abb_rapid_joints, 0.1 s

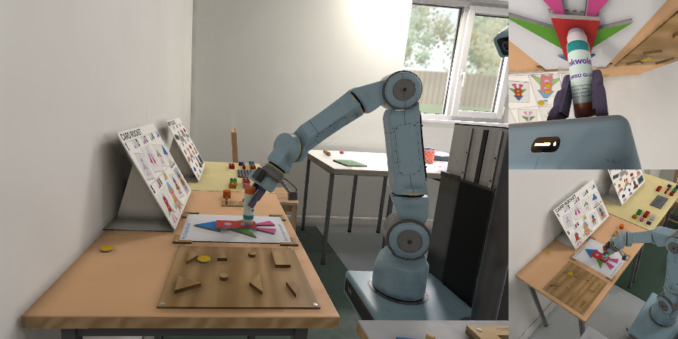R joints 18 5 9 124 32 28 -71, 511 -22 80, 55 19 -82, -36 93 -2, 29. Torso joints 253. Base. Camera 571 870 349, -7 -98 -19, -100 6 6
MoveAbsJ [18.4,5.3,9.4,123.9,32.5,27.9,-70.6], vmax, fine, tool0;
g_MoveTo 28.5;
Set_torso [253.1];
Set_base [0.0,0.0,0.0];

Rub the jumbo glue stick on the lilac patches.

MoveAbsJ [18.1,5.6,9.2,123.5,31.6,27.8,-69.8], vmax, fine, tool0;
g_MoveTo 0.0;
Set_base [0.1,0.0,0.0];
